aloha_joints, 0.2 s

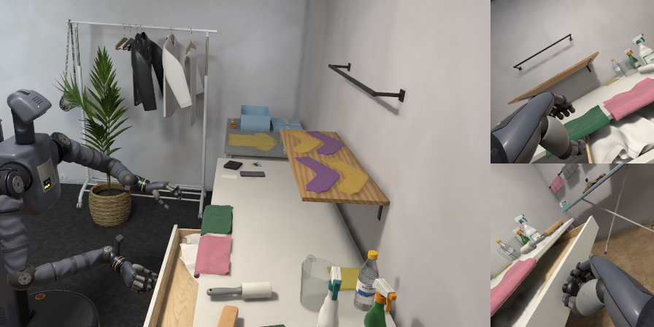R joints 11 19 -40 94 -54 -71 165, 592 -212 33, 95 12 -29, 13 -99 0, 24, tips 15 29 123, 21 65 125, 3 69 125, -12 65 122, -28 67 109. L joints 45 44 -61 118 -12 -57 80, 611 120 204, 67 -20 -72, -73 1 -68, 56, tips 15 -12 124, 21 -82 126, 4 -82 125, -12 -82 122, -27 -85 109. Torso joints 579. Base. Camera 877 -1573 1042, 3 94 -35, 100 -1 6
[0.777, 0.762, -1.060, 2.059, -0.213, -0.991, 1.398, 0.58, 0.015, -0.012, 0.124, 0.021, -0.082, 0.126, 0.004, -0.082, 0.125, -0.012, -0.082, 0.122, -0.027, -0.085, 0.109, 0.191, 0.338, -0.704, 1.640, -0.941, -1.236, 2.877, 0.25, 0.015, 0.029, 0.123, 0.021, 0.065, 0.125, 0.003, 0.069, 0.125, -0.012, 0.065, 0.122, -0.028, 0.067, 0.109, 0.579, 0.000, 0.000, 0.000]

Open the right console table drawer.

[0.778, 0.761, -1.060, 2.062, -0.213, -0.995, 1.396, 0.58, 0.015, -0.011, 0.124, 0.021, -0.082, 0.126, 0.004, -0.082, 0.125, -0.012, -0.082, 0.122, -0.027, -0.084, 0.109, 0.101, 0.378, -0.714, 1.748, -0.972, -1.286, 2.889, 0.10, 0.021, 0.065, 0.107, 0.020, 0.047, 0.118, 0.004, 0.057, 0.120, -0.012, 0.065, 0.122, -0.028, 0.067, 0.109, 0.578, 0.000, 0.000, 0.001]
